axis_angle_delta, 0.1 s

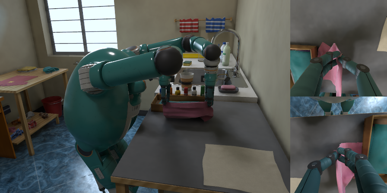R 286 13 112, -1 2 -100, -5 100 2, 0, tips 0 -6 145, 12 4 147, -12 5 147. L 494 31 117, 1 2 -100, 5 -100 -2, 0, tips 0 7 146, 12 -4 147, -12 -5 147. Base. Camera 516 -1000 524, -29 89 -35, 95 30 -4

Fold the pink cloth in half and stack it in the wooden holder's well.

right position: 0.1 -1.7 -1.5; rotation: 0.99 0.02 0.13 0.3; thumb: 0.0 2.1 -1.2; index: 0.0 -1.6 -0.8; middle: 0.0 -1.7 -0.9
left position: 0.1 -1.8 -1.6; rotation: 0.94 -0.35 0.05 0.3; gripper: 0.0; thumb: 0.0 -2.3 -1.2; index: 0.0 1.7 -0.9; middle: 0.0 1.8 -1.0
base: 0.0 0.0 0.0
